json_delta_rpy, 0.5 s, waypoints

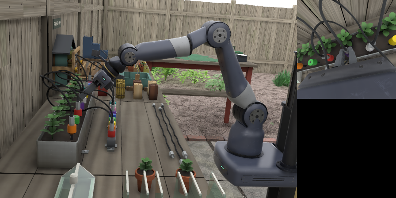R 736 67 153, 71 2 -71, 0 -100 -3, 15. Base. Camera 626 1259 472, -11 -96 -26, -99 9 7

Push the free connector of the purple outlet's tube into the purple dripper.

{"arm": {"position": {"x": 0.5, "y": -1.5, "z": -26.7}, "rotation": {"roll": -0.2, "pitch": 3.5, "yaw": -0.3}, "grip": 0.00}, "base": {"forward": 0.0, "left": -0.2, "turn_left": 0.0}}
